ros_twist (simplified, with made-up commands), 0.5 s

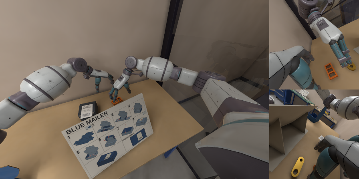R 626 -164 143, 0 0 -100, -18 98 0, 118, tips 21 -12 152, 30 126 155, 6 127 155. L 739 -72 178, 0 -2 -100, -30 95 -2, 109, tips 21 7 153, 30 -123 155, 6 -123 154. Base. Head -25 42. Camera 121 -36 664, 67 -31 -67, -42 -91 0

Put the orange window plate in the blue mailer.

right_twist: {linear: {x: 0.000, y: -0.006, z: -0.010}, angular: {x: 0.00, y: 0.00, z: 0.04}}
right_gripper: {position: 0.118}
right_thumb: {thumb_x: 0.000, thumb_y: 0.000, thumb_z: 0.000}
right_index: {index_x: 0.000, index_y: 0.000, index_z: 0.000}
right_middle: {middle_x: 0.000, middle_y: 0.000, middle_z: 0.000}
left_twist: {linear: {x: 0.002, y: -0.076, z: -0.084}, angular: {x: 0.04, y: 0.01, z: -0.13}}
left_gripper: {position: 0.109}
left_thumb: {thumb_x: 0.000, thumb_y: 0.000, thumb_z: 0.000}
left_index: {index_x: 0.000, index_y: 0.000, index_z: 0.000}
left_middle: {middle_x: 0.000, middle_y: 0.000, middle_z: 0.000}
cmd_vel: {linear: {x: 0.000, y: 0.000}, angular: {z: 0.000}}
head: {pan: 0.00, tilt: 0.00}
